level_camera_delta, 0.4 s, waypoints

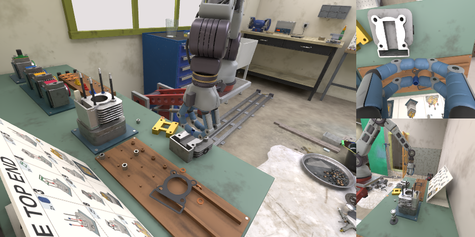R 75 309 423, 1 100 -1, 69 -1 -73, 0, tips 19 -8 130, 18 5 131, -18 12 131, -18 -12 131. Camera 445, 4 53 85, 100 -7 0

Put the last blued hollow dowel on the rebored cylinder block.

R405452562500507500501t500501499i500497498m500497499r500503499
